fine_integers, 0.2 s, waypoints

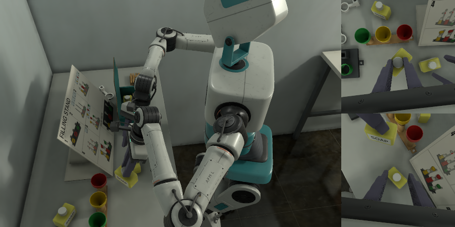R 402 206 131, 14 42 -90, 95 -30 0, 52. L 377 334 170, 31 14 -94, 42 -91 0, 27. Base. Camera 101 872 1041, 15 -68 -71, -98 -22 0
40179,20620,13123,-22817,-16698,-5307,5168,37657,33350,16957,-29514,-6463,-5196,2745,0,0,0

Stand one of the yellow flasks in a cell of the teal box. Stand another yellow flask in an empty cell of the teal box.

40145,20613,12622,-22802,-16686,-5309,5153,37652,33345,17004,-29510,-6463,-5201,2156,-2,6,2
